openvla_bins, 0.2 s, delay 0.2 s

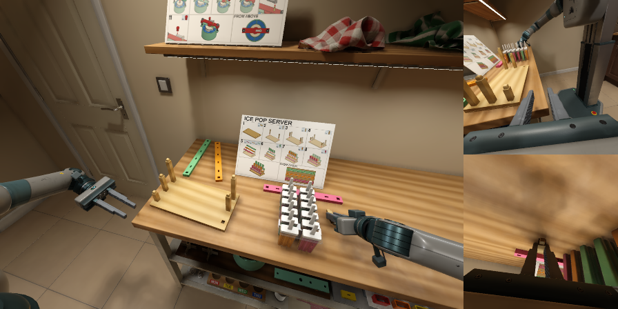R 396 241 695, -1 14 99, -100 1 -1, 17. L -395 212 674, 89 45 -7, -34 56 -75, 36. Base. Head 14 37. Camera 1491, 0 -80 -60

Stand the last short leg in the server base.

125 115 115 127 127 134 0 128 128 128 128 128 128 71 128 128 128 128 128
